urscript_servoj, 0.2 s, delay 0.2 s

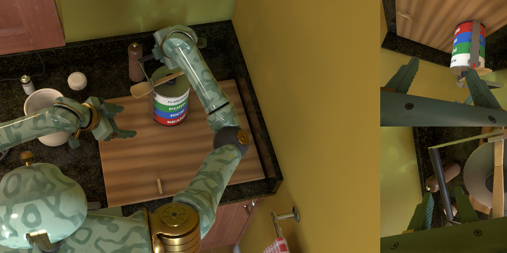R joints 64 40 -42 80 87 -97 -54, 629 -306 263, 51 15 -85, -81 -26 -53, 34. L joints 71 6 -73 98 81 -75 35, 415 -172 261, 20 -67 -71, 96 28 0, 75. Torso joints 471. Base. Camera -253 -162 1489, 45 -13 -88, -18 -98 5
servoj([1.1189, 0.6989, -0.7281, 1.3879, 1.5190, -1.6925, -0.9448]) # right
rq_move(175) # right
servoj([1.2426, 0.0988, -1.2754, 1.7161, 1.4178, -1.3043, 0.6093]) # left
rq_move(81) # left
set_torso([0.471])
set_base([0.000, 0.000, 0.0000])

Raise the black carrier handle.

servoj([1.1216, 0.6774, -0.7287, 1.3488, 1.4939, -1.6683, -0.9690]) # right
servoj([1.2422, 0.0987, -1.2751, 1.7151, 1.4184, -1.3037, 0.6077]) # left
set_base([0.000, 0.000, 0.0002])
